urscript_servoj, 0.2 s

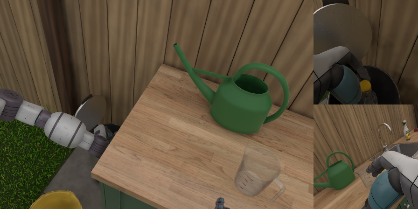R joints 83 34 5 109 65 -85 53, 790 -286 1140, 26 80 -54, 96 -20 17, 119, tips 21 -14 152, 30 130 154, 6 130 155. L joints 71 44 -65 82 9 -88 161, 763 447 433, 49 13 -86, 25 -97 0, 29, tips 22 -31 154, 30 -79 155, 6 -82 154. Torso joints 274. Camera 535 -507 1910, 29 57 -77, 93 -36 9
servoj([1.4464, 0.6011, 0.0862, 1.9097, 1.1312, -1.4795, 0.9301]) # right
rq_move(0) # right
set_thumb([0.021, -0.014, 0.152]) # right
set_index([0.030, 0.130, 0.154]) # right
set_middle([0.006, 0.130, 0.155]) # right
servoj([1.2363, 0.7642, -1.1264, 1.4393, 0.1645, -1.5293, 2.8016]) # left
rq_move(193) # left
set_thumb([0.022, -0.031, 0.154]) # left
set_index([0.030, -0.079, 0.155]) # left
set_middle([0.006, -0.082, 0.154]) # left
set_torso([0.274])

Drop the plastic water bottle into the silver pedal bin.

servoj([1.4463, 0.6014, 0.0865, 1.9107, 1.1312, -1.4800, 0.9308]) # right
servoj([1.2217, 0.8013, -1.1082, 1.5269, 0.1715, -1.5787, 2.8091]) # left
rq_move(156) # left
set_thumb([0.022, -0.023, 0.154]) # left
set_index([0.030, -0.092, 0.155]) # left
set_middle([0.006, -0.091, 0.154]) # left
